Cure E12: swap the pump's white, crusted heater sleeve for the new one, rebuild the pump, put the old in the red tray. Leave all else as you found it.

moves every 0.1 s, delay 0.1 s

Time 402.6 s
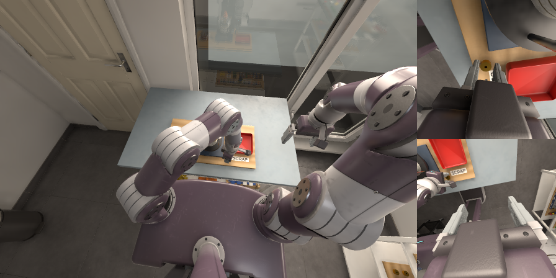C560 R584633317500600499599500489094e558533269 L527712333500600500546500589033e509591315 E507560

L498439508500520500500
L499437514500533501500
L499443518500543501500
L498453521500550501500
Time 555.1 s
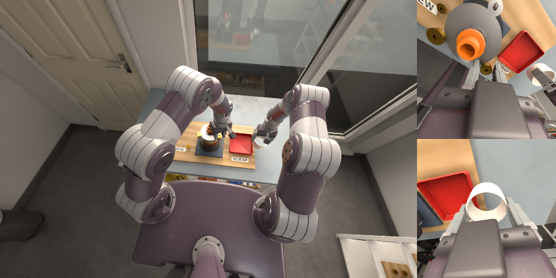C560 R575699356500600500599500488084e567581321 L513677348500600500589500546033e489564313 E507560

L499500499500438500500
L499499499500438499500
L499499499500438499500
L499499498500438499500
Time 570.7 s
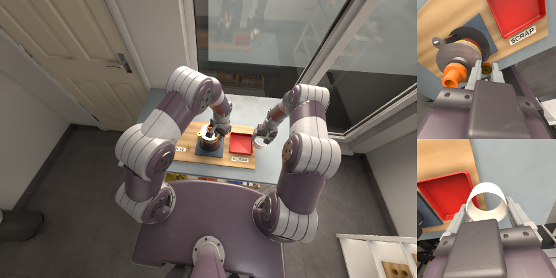C560 R575699356500600500599500488084e567581321 L513677348500600500559499419024e489564313 E507560

L499500500501562501500
L499500500501562500500
L499500499501561500500
L499500499502561500500
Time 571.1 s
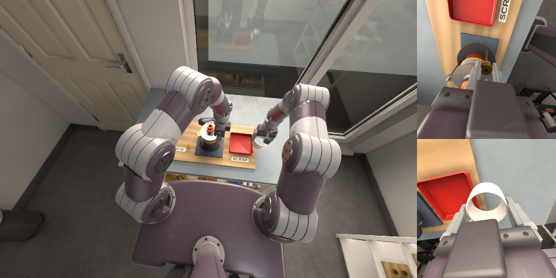C560 R575699356500600500599500488084e567581321 L513677348500600499475499403024e489564313 E507560

L499500499502558500500
L499500499501538500500
hold
hold
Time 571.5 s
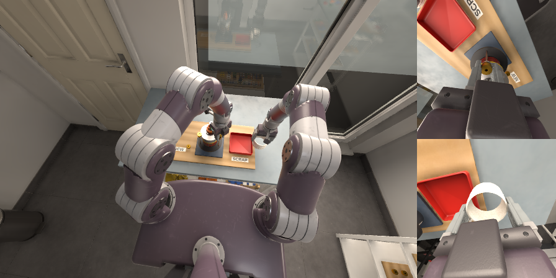C560 R575699356500600500599500488084e567581321 L513677348500600499416499446024e489564313 E507560

hold
L499499499500501500510
L499499499500501500509
hold
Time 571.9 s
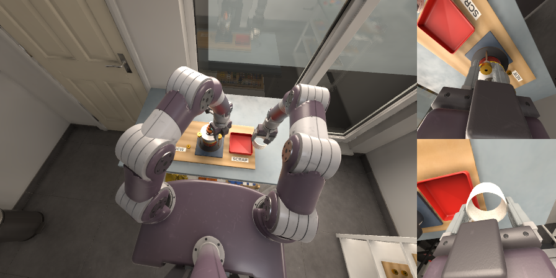C560 R575699356500600500599500488084e567581321 L513677348500600499415499448034e489564313 E507560

hold
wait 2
L499492499
L498478499
L491465500501495499500
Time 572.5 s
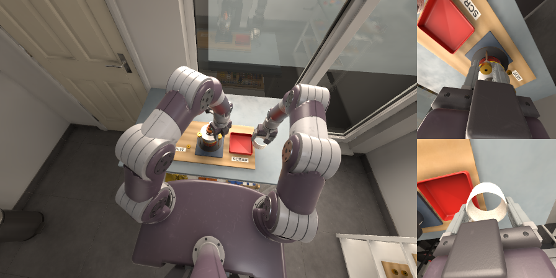C560 R575699355500600500599500488084e567581321 L513676348500600499414499448033e489564312 E507560

R499498499 L477457502500486500500
L461464504500476500500
L447480507500467500500
L440501508499462500500
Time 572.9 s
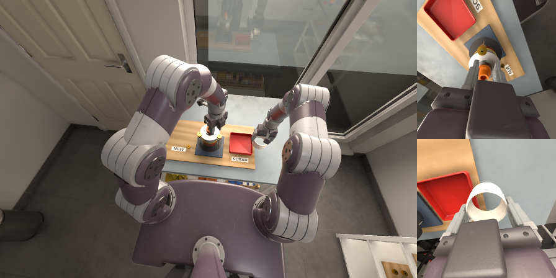C560 R575699356500600500599500488084e567581321 L505661349500600500425500434033e481553307 E507560

L439517508499462500500
L444531507500465501500
L451542506500469501500
L461550504500475501500
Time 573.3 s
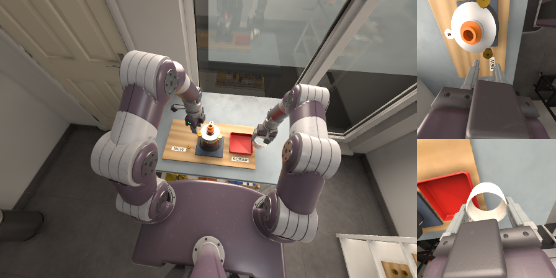C560 R576699356500600500599500488084e567582321 L482667353501600500468500405033e470554311 E507560

L471556502500482501500
L482561501501489501500
L491563500501495501500
L497556499
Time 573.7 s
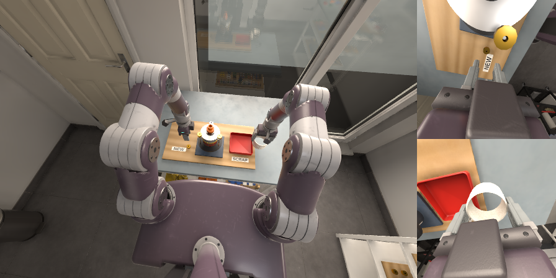C560 R576699356500600500599500488084e567581321 L470689354501600499495499400033e465569324 E507560

L499543498501499500500
L499527498
L499512499
hold
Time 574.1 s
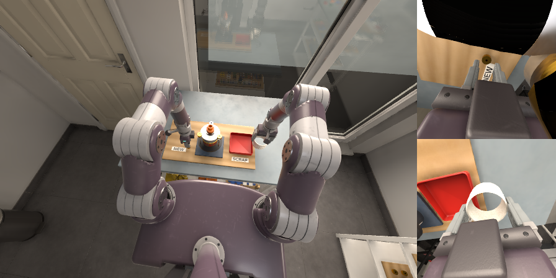C560 R575699355500600500599500488084e567581320 L469708354500600499497499400033e465584330 E507560

hold
hold
Re500501499 L499510498e501509507
L499521498
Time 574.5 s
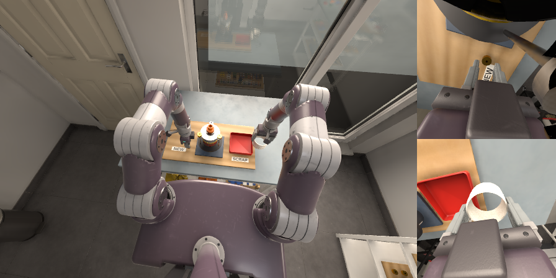C560 R576699356500600500599500488084e567581321 L469708354500600500497500400033e465585331 E507560

L499524498
L499519499
L500511499
L500505499501500500467
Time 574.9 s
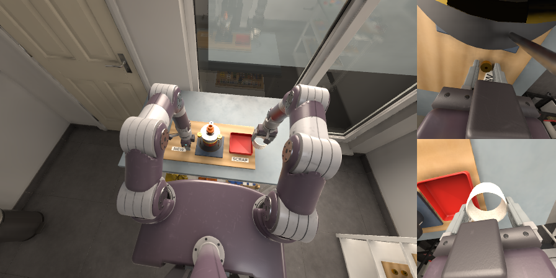C560 R576699355500600500599500488084e567582320 L469717354500600499497499400033e466593334 E507560

hold
hold
hold
L499496499
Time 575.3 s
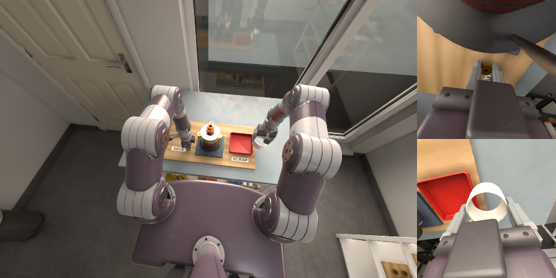C560 R576699356500600500599500488084e567582321 L469719354500600500497500400024e466594334 E507560

L499483499
L500466499
L500448499
L501436499499499500500
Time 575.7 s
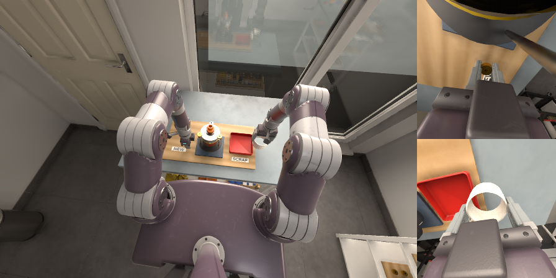C560 R576699355500600500599500488084e567582320 L469709353500600501497501400024e466588332 E507560

L504431501499490500500
L508433503499479500500
L514442507499463499500
L520453510499450499500
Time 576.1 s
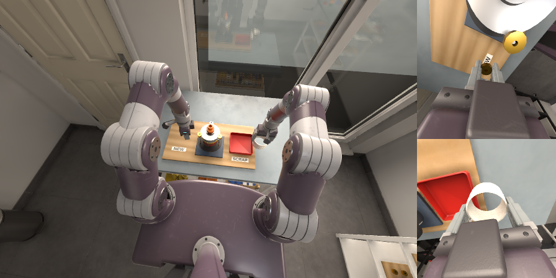C560 R576699356500600500599500488084e567582321 L471682355500600501517501401024e465566322 E507560

L523464511499442499500
L524473511499440499500
L523480511500440499500
L523485512500440499500
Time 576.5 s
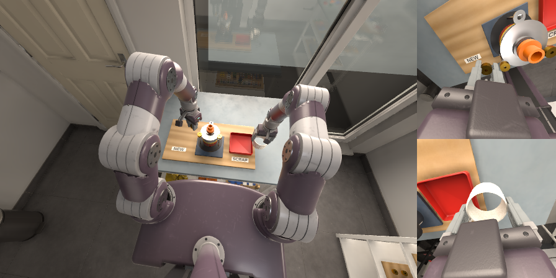C560 R575699356500600500599500488084e567582321 L480669360500600500583500445024e469558317 E507560

L523488511500440499500
L523491511500440499500
L523494511500440499500
L523496511500439499500
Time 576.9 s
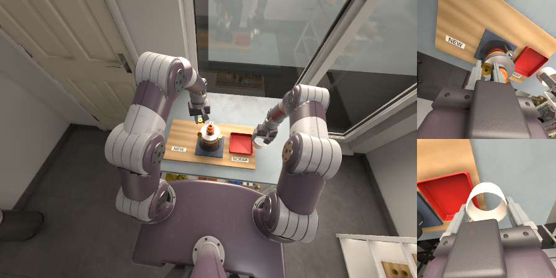C560 R575699356500600500599500488084e567582320 L490665365499600500596501527024e474558317 E507560

L523498511501439499500
L522501511501440499500
L520506510500446499500
L516509508500456499500
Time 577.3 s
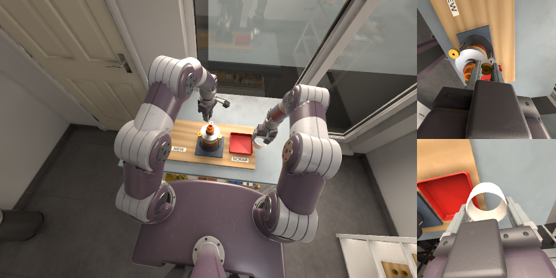C560 R575699356500600500599500488084e567582320 L499665370499600500543501590024e479562320 E507560

L509508504501474499500
L503503500501490499500
hold
hold
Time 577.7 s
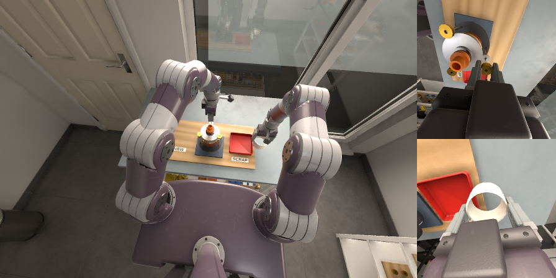C560 R575699355500600500599500488084e567582320 L503668372500600500512500599024e481566322 E507560

hold
hold
L499506499
L500513499
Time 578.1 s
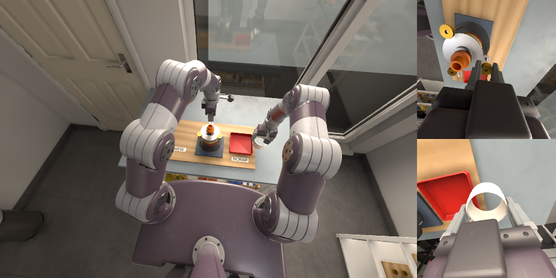C560 R575699355500600500599500488084e567582320 L503668372500600500512500599024e481566322 E507560

L500514498
L500510498
L499506499
L499504499
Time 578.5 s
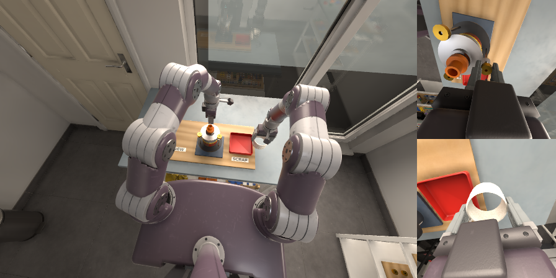C560 R575699355500600500599500488084e567582320 L503673372500600500512500599024e482569323 E507560

L499504499
L499504499
L499504499
L499503499
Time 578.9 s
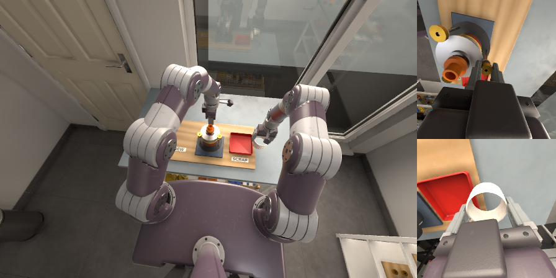C560 R575699355500600500599500488084e567582320 L503675372500600500512500599024e483570324 E507560

L499502499
hold
hold
L499500499501524500500
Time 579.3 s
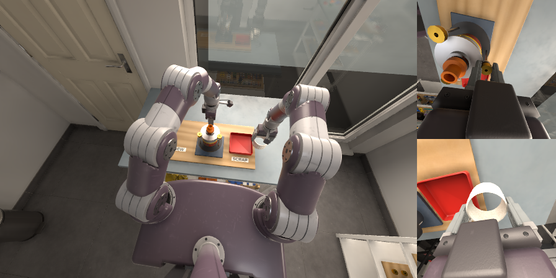C560 R575699356500600500599500488084e567582320 L503676372500600500512500599024e483571325 E507560

L500500499501548500500
L500500499501559501500
L500500498501560501500
L500500498501561500500
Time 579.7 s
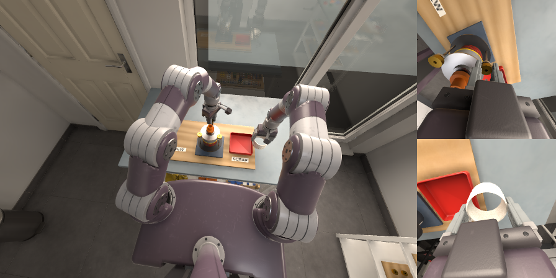C560 R576699355500600500599500488084e567582320 L503676372500600500569500572024e483571325 E507560

L500500498500561500500
L500500498500561500500
L500500498500561500500
L499500498501560501500
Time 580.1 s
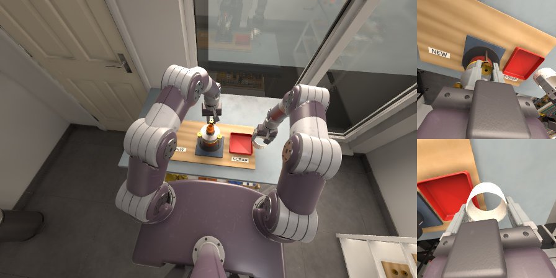C560 R575699355500600500599500488084e567582320 L503676372500600500600500493024e483571325 E507560

L499500498501560501500
L499500498500561501500
L499500497500561501500
L499500498500560501500
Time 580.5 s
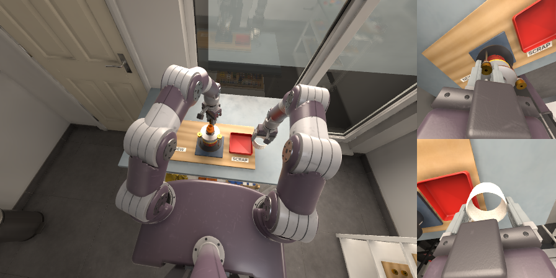C560 R575699355500600500599500488084e567582320 L503676372500600500559500419024e483571325 E507560

L499500498501560501500
L499500498501561501500
L499500498501561501500
L498500498501561501500
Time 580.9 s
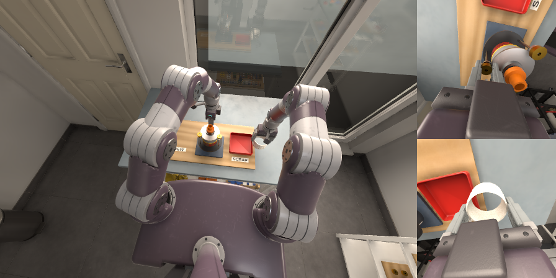C560 R575699355500600500599500488084e567582320 L503676371500600500477500403024e483571325 E507560

L498500498501561501500
L498500498501560500500
L498500498501560500500
L498500498501561500500
